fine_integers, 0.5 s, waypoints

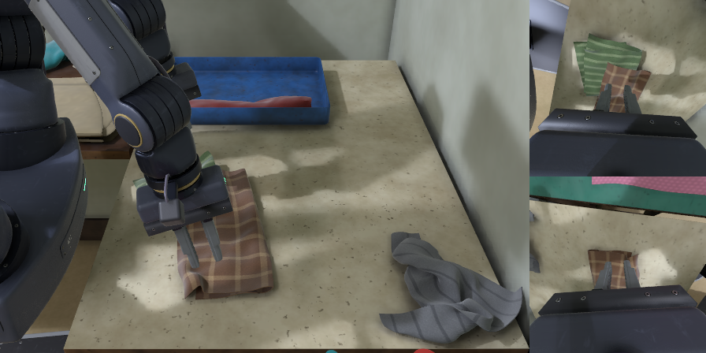R 378 -164 85, 20 -3 -98, -97 -10 -20, 22. L 343 95 111, 20 -2 -98, 95 26 19, 22. Base. Camera 398 -712 611, 9 80 -59, 99 -11 0
37803,-16447,8537,-22362,20233,-2633,2159,34347,9461,11055,18057,23516,1679,2199,0,0,0

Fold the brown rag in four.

44672,-18574,12143,-21864,21722,-1236,2159,36844,8644,13160,14854,26657,576,2199,-1,4,1
